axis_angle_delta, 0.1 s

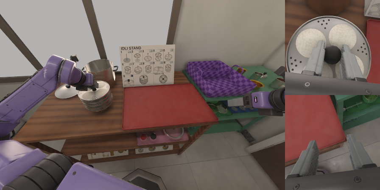R 491 -286 979, 56 12 -82, 20 -98 0, 54. L 434 400 955, 56 21 -80, 34 -94 0, 30. Base. Head 17 45. Camera 130 26 1285, 67 21 -71, 29 -96 0

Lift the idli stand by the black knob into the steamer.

right position: -0.2 -0.2 0.0; rotation: 0.78 -0.62 0.04 0.2
left position: 0.8 0.5 6.7; rotation: 0.18 -0.82 0.55 1.5; gripper: 2.0
base: 0.0 0.0 0.0
